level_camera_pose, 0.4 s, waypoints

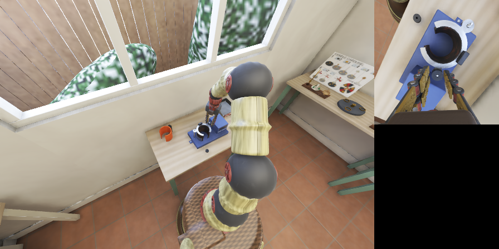R 171 775 600, 0 100 1, -89 0 46, 34. Camera 923, 0 80 60, 100 0 0
R543694400500600501411500546034

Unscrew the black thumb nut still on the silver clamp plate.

R543694400500600501489499599034
